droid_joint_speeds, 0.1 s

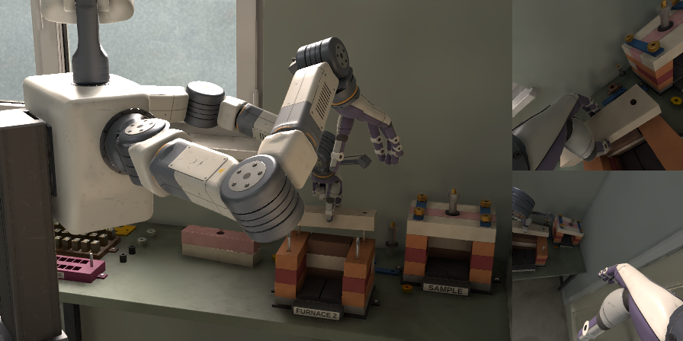R joints 109 89 -75 125 -92 88 -145, 420 -381 491, 0 0 -100, 100 0 0, 96, tips 15 -12 123, 21 106 124, 4 106 125, -13 107 122, -28 104 102. L joints 85 1 -103 60 56 -86 108, 671 20 212, 0 1 -100, -73 -69 0, 47, tips 15 -16 124, 24 -78 125, 7 -78 125, -10 -43 56, -22 -42 51. Torso joints 820. Base. Camera -459 -1431 896, 50 81 -30, 85 -53 0

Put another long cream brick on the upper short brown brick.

[0.00, 0.00, 0.00, 0.00, 0.00, 0.00, 0.00, 0.00, 0.000, 0.000, 0.000, 0.000, 0.000, 0.000, 0.000, 0.000, 0.000, 0.000, 0.000, 0.000, 0.000, 0.000, 0.000, -0.14, -0.07, -0.02, -0.17, -0.09, 0.11, 0.00, 0.66, 0.000, 0.000, 0.000, 0.000, 0.000, 0.000, 0.000, 0.000, 0.000, 0.000, 0.000, 0.000, 0.000, 0.000, 0.000, 0.000, 0.000, 0.000, 0.00]
